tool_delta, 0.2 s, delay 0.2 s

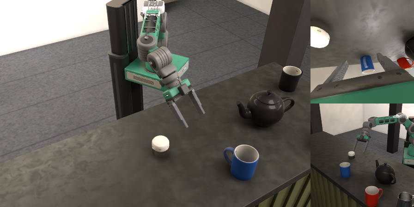R 135 786 882, 48 75 -45, 68 0 73, 95. Camera 1899, -1 63 78, 100 1 0

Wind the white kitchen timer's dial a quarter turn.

R548413491500499499500
